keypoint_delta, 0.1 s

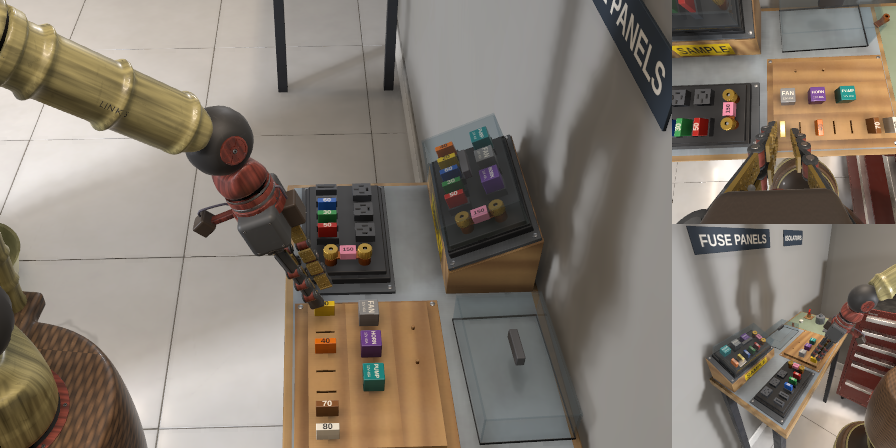R -33 850 794, 38 92 1, 3 -1 -100, 21. Camera 906, 0 68 74, 100 0 0

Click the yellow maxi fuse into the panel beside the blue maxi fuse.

R506512501499501500499501500
